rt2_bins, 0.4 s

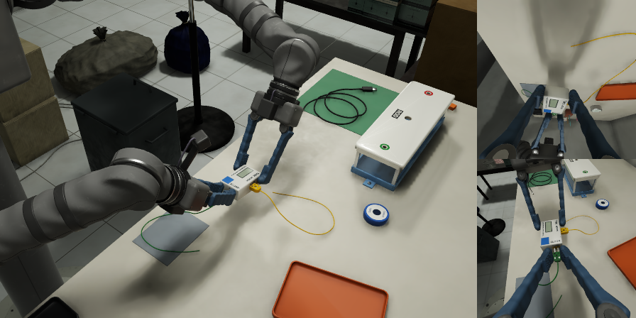R 548 249 112, 5 73 -68, 100 -1 7, 14. L 541 353 95, 5 -60 -80, 100 -1 7, 49. Camera 975 -219 784, -47 57 -67, 77 64 1

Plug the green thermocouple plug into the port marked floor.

0 128 132 128 128 128 128 255 128 128 128 128 128 128 174
